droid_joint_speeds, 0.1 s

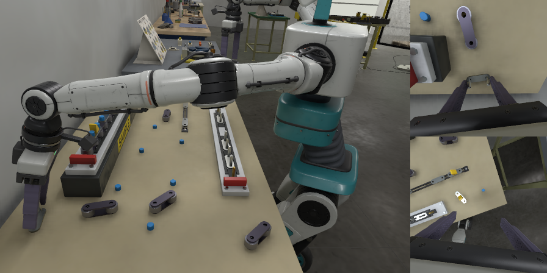R joints 133 48 -122 100 -63 88 -137, 449 -269 187, 0 0 -100, 0 -100 0, 128. L joints 104 69 -121 48 -78 65 16, 492 705 29, 20 17 -97, -63 78 0, 65. Torso joints 341. Base. Camera -28 985 479, 37 -81 -46, -90 -44 5

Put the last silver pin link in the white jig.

[0.00, 0.00, 0.00, 0.00, 0.00, 0.00, 0.00, 0.00, 0.00, 0.00, 0.00, 0.00, 0.00, 0.00, 0.00, 0.64, 0.000, 0.000, 0.000, 0.00]
